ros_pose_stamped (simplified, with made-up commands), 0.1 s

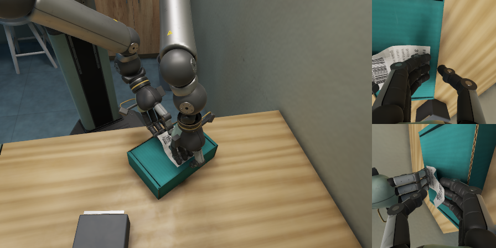R 595 33 918, 82 10 -57, -57 -4 -82, 31, tips 0 -23 145, 23 20 146, 0 25 146, -23 20 146. L 700 41 895, 12 1 -99, 99 10 12, 14, tips 0 16 145, 23 -15 147, 0 -15 147, -23 -15 147. Base. Camera 968 -220 1515, -48 41 -77, 57 82 9
right_pose: {position: {x: 0.5945, y: 0.0329, z: 0.9185}, orientation: {x: -0.655, y: 0.596, z: -0.306, w: 0.351}}
right_gripper: {position: 0.0306}
right_thumb: {thumb_x: 0.0000, thumb_y: -0.0228, thumb_z: 0.1449}
right_index: {index_x: 0.0230, index_y: 0.0199, index_z: 0.1462}
right_middle: {middle_x: 0.0000, middle_y: 0.0254, middle_z: 0.1462}
right_ring: {ring_x: -0.0230, ring_y: 0.0204, ring_z: 0.1465}
left_pose: {position: {x: 0.6995, y: 0.0415, z: 0.8951}, orientation: {x: 0.669, y: 0.741, z: 0.046, w: 0.042}}
left_gripper: {position: 0.0136}
left_thumb: {thumb_x: 0.0000, thumb_y: 0.0163, thumb_z: 0.1449}
left_index: {index_x: 0.0230, index_y: -0.0149, index_z: 0.1467}
left_middle: {middle_x: 0.0000, middle_y: -0.0150, middle_z: 0.1468}
left_ring: {ring_x: -0.0230, ring_y: -0.0149, ring_z: 0.1468}
base: {forward: 0.0000, left: 0.0000, turn_left: 0.000}

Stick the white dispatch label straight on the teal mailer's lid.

right_pose: {position: {x: 0.5947, y: 0.0332, z: 0.9183}, orientation: {x: -0.655, y: 0.596, z: -0.305, w: 0.350}}
right_gripper: {position: 0.0527}
right_thumb: {thumb_x: 0.0000, thumb_y: -0.0344, thumb_z: 0.1449}
right_index: {index_x: 0.0230, index_y: 0.0305, index_z: 0.1462}
right_middle: {middle_x: 0.0000, middle_y: 0.0386, middle_z: 0.1456}
right_ring: {ring_x: -0.0230, ring_y: 0.0310, ring_z: 0.1465}
left_pose: {position: {x: 0.6978, y: 0.0428, z: 0.8824}, orientation: {x: 0.669, y: 0.741, z: 0.047, w: 0.040}}
left_gripper: {position: 0.0190}
left_thumb: {thumb_x: 0.0000, thumb_y: 0.0164, thumb_z: 0.1449}
left_index: {index_x: 0.0230, index_y: -0.0217, index_z: 0.1490}
left_middle: {middle_x: 0.0000, middle_y: -0.0202, middle_z: 0.1493}
left_ring: {ring_x: -0.0230, ring_y: -0.0204, ring_z: 0.1493}
base: {forward: 0.0001, left: 0.0000, turn_left: 0.000}
